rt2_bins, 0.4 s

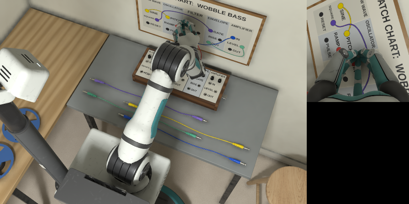R 778 89 1102, 83 55 -3, 53 -78 32, 9, tips 0 -13 147, 12 -4 147, 8 10 147, -7 11 147, -10 -4 146. Base. Camera -238 -257 2347, 43 22 -88, 41 -91 -3

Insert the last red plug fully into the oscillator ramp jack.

0 128 136 129 128 128 134 243 128 128 128 128 128 128 128 128 128 128 128 128 127 128 128 128 128 128
